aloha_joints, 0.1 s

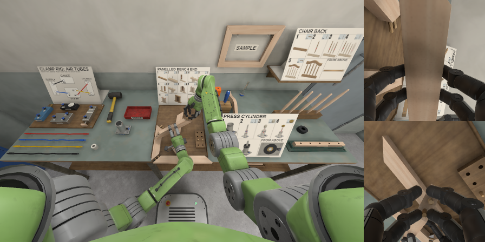R joints -8 26 35 48 144 140 -92, 604 -52 154, -5 28 -96, -63 -75 -19, 4, tips 19 -10 146, 18 10 147, -18 10 147, -18 -11 147. L joints -46 -15 17 83 73 75 80, 530 57 111, 95 30 -11, 5 18 98, 37, tips 19 25 146, 18 -28 146, -18 -28 146, -18 25 145. Torso joints 762. Base. Head 0 54. Camera 107 0 779, 58 0 -81, 0 -100 0
[-0.801, -0.258, 0.304, 1.443, 1.282, 1.304, 1.398, 0.29, 0.019, 0.025, 0.146, 0.018, -0.028, 0.146, -0.018, -0.028, 0.146, -0.018, 0.025, 0.145, -0.140, 0.454, 0.619, 0.838, 2.505, 2.443, -1.597, 0.03, 0.019, -0.010, 0.146, 0.018, 0.010, 0.147, -0.018, 0.010, 0.147, -0.018, -0.011, 0.147, 0.762, 0.000, 0.000, 0.000, 0.001, 0.944]

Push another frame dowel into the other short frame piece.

[-0.802, -0.258, 0.304, 1.444, 1.281, 1.305, 1.399, 0.17, 0.019, -0.010, 0.129, 0.018, 0.022, 0.118, -0.018, 0.022, 0.118, -0.018, -0.022, 0.117, -0.141, 0.453, 0.617, 0.841, 2.508, 2.439, -1.594, 0.03, 0.019, -0.010, 0.146, 0.018, 0.010, 0.147, -0.018, 0.007, 0.146, -0.018, -0.007, 0.146, 0.762, 0.000, 0.000, 0.000, 0.002, 0.943]
